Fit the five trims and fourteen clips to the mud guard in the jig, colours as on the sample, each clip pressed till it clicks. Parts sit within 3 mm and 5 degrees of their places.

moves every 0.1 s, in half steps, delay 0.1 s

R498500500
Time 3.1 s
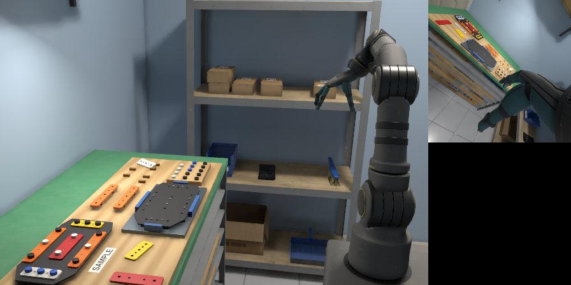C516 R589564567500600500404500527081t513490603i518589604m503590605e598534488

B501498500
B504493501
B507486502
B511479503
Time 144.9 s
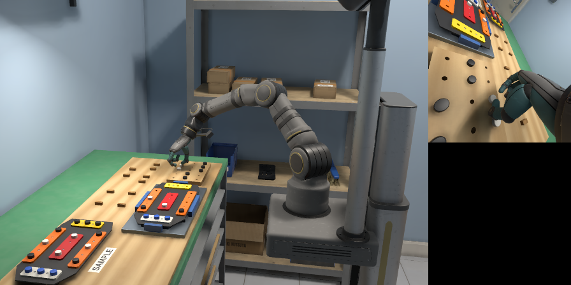C516 R466636632500600500419500441010t514524590i515555591m505537562e546563607

hold
hold
hold
R500512498
R500526498
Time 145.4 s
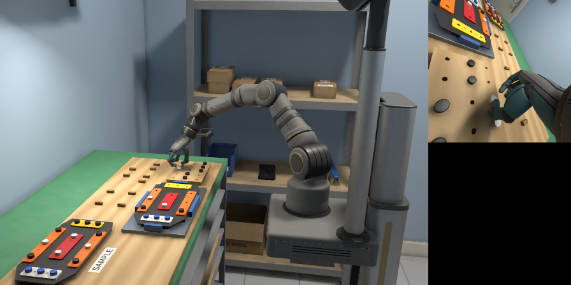C516 R466636632500600500419500441010t514524590i515555591m505537562e546563607

R500526498
R500516500t500502500i500497500
R500506500t500505500i500495500
hold
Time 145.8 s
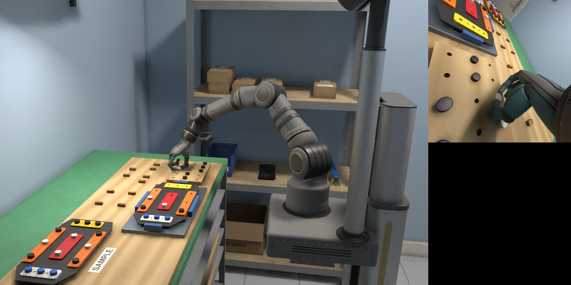C516 R466640631500600500419500441008t514525590i515554592m505537562e546564608

R500502500i500495500
Rt500498500i500499500
Rt501501499i501496498m500500498
Rt501505497i501494496m500500497
Rt501507497
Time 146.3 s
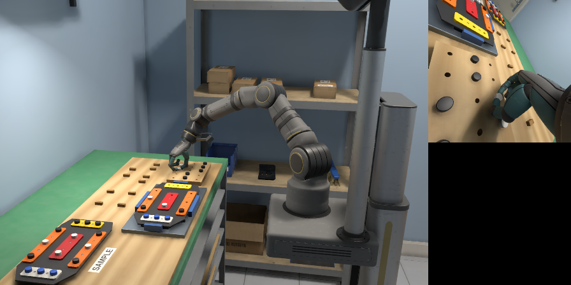C516 R467641631500600500419500441005t515526590i515550591m505537561e546565608

R500494500t500508497i501493497m500500497
R500466500t500506498i501494498
R500438494t500504499i501496499m500500497
R507438460t500503499i500497499
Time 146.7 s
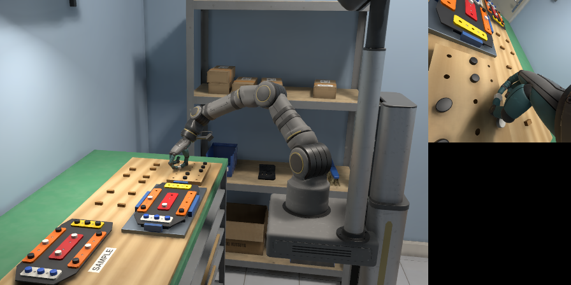C516 R467637631500600500419500441005t515526590i515550592m505537558e546564607

R511456422m500500497
R517476397
R518486389i501496498
R518490387t501505498i501495498m500501498
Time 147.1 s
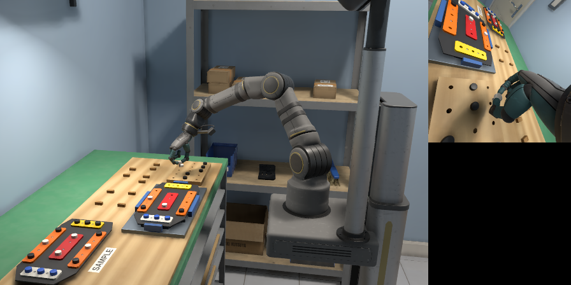C516 R469630618500600500419500442005t515526590i515550592m505537555e550555600

R518492385i501495497
R518494385t501506497i501494497
R518498387t500507496i501493496
R518498387
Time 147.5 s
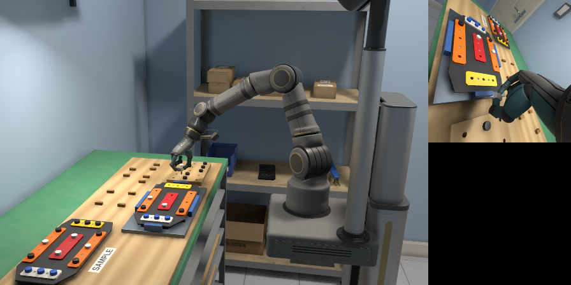C516 R472628597500600501419500442005t515526590i515550592m505538553e555547588

R518500387
R518500387
R518502387m500500499
R519502391
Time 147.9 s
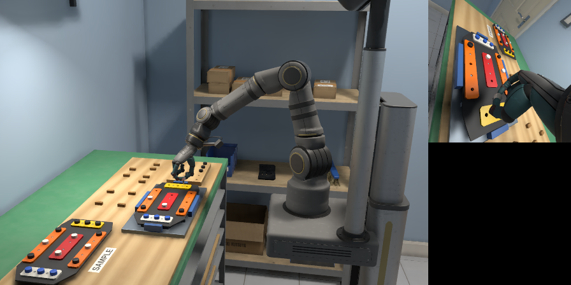C516 R475628576500600500419500442005t515526590i515550592m505538553e559542577

R519504395
R515508409
R512510428
R507512458
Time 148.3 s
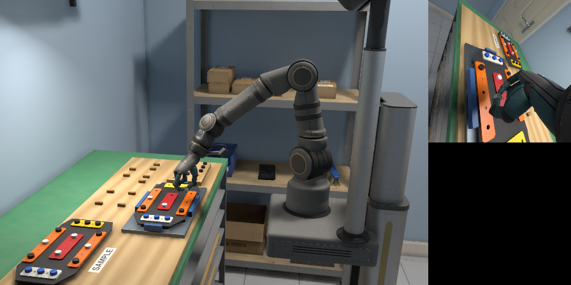C516 R478630557500600501419500442005t515526590i515550592m506538552e563541568

R501512482t500505498i501495497
R500510496t500503499i500497498
Rm500500501
Rm500500502
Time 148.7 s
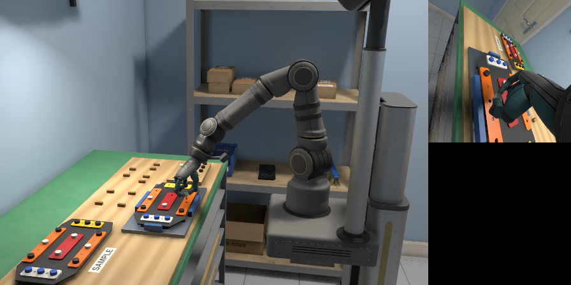C516 R479632553500600500419500442005t515526590i515550591m506538552e563541567

hold
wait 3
R498500504
hold
hold
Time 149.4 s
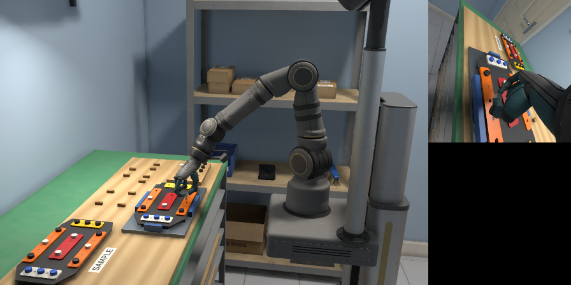C516 R479632554500600500419500441005t515526590i515550591m505538554e563541568

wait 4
R500502500
R502506500
R502510500
R500512500500500502500
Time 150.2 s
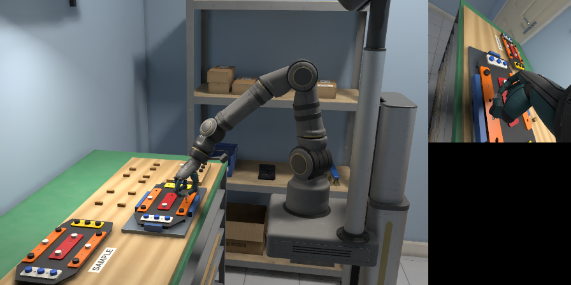C516 R479632554500600500419500441005t515526590i515550591m505538554e562541568

R500514500
R500514502
R500514502
R500512502
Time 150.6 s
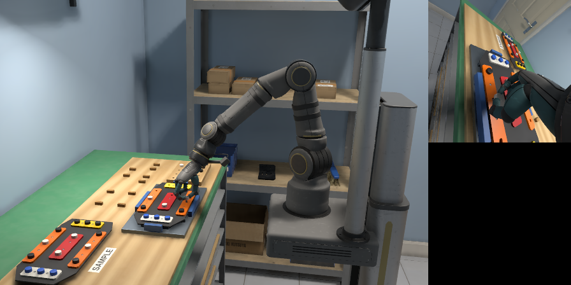C516 R479635553499600500419499441005t515526590i515550591m505538554e561541569

R500508500
R500504500
hold
hold
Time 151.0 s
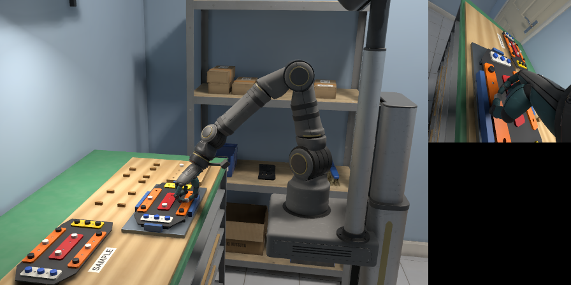C516 R479636554499600500419499441005t515526590i515550591m505538554e560541570

Ri500497499
Rt500501500i500499500
Rt500499500i500501500
hold
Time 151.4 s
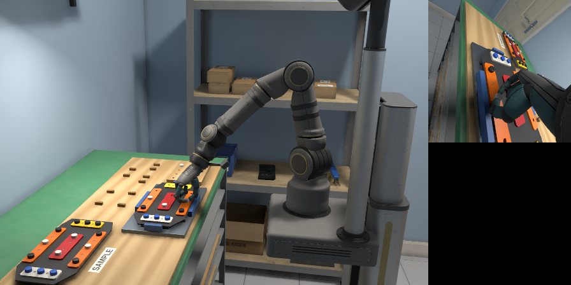C516 R479636554499600500419499441006t515526590i515551592m505538554e560541570

Rt500498500i500502500
Rt500497500i500502500
Rt500498500
Ri500502500m500499503
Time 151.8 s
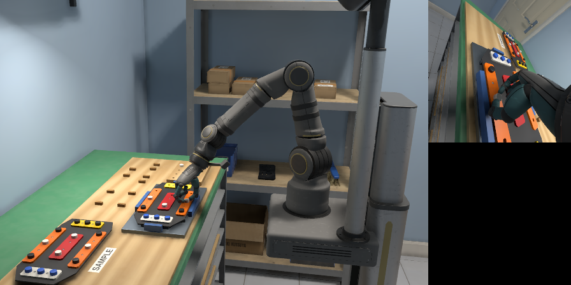C516 R479636554499600500419499441009t514523590i515553592m505538554e560541570

Rt500501500m500499505
R498494502m500499506
R498484502i500498500m500500506
R498484502t500505500i500495500
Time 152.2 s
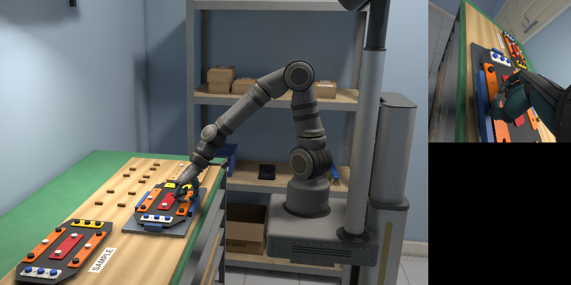C516 R479636554499600500419499442009t514524590i515554592m505537560e560541570

R498488502i500495500m500500502
R498496502i500495500
R498500502i501495500
Rt500501500i501495500
